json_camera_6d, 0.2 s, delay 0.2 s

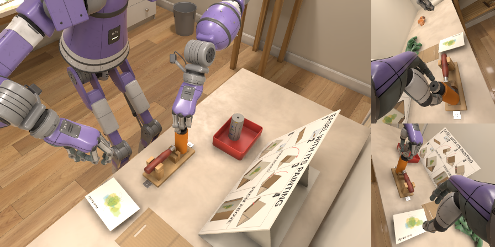R -232 83 707, -2 68 73, 100 1 2, 51, tips 15 14 124, 24 80 125, 7 80 125, -10 40 66. L -12 3 889, -1 68 73, 34 -69 64, 23, tips 15 -21 124, 15 -73 125, 6 -44 72, -10 -41 65. Base. Camera 803, 2 -68 -74
{"right": {"position": [-0.232, 0.083, 0.707], "rotation": [-0.010, -0.735, 0.678, 1.000, 0.005, 0.020], "gripper": 0.051, "thumb": [0.015, 0.014, 0.124], "index": [0.024, 0.080, 0.125], "middle": [0.007, 0.080, 0.125], "ring": [-0.010, 0.040, 0.066]}, "left": {"position": [-0.012, 0.003, 0.889], "rotation": [-0.940, -0.258, 0.221, 0.340, -0.688, 0.641], "gripper": 0.023, "thumb": [0.015, -0.021, 0.124], "index": [0.015, -0.073, 0.125], "middle": [0.006, -0.044, 0.072], "ring": [-0.010, -0.041, 0.065]}, "base": [0.000, 0.000, 0.000]}

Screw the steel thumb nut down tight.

{"right": {"position": [-0.232, 0.083, 0.707], "rotation": [-0.010, -0.734, 0.679, 1.000, 0.005, 0.020], "gripper": 0.050, "thumb": [0.015, 0.014, 0.124], "index": [0.024, 0.080, 0.125], "middle": [0.006, 0.080, 0.125], "ring": [-0.010, 0.040, 0.065]}, "left": {"position": [-0.013, 0.003, 0.888], "rotation": [-0.942, 0.232, -0.242, -0.335, -0.698, 0.633], "gripper": 0.023, "thumb": [0.015, -0.021, 0.124], "index": [0.015, -0.073, 0.125], "middle": [0.006, -0.044, 0.074], "ring": [-0.010, -0.040, 0.066]}, "base": [0.000, 0.000, 0.000]}
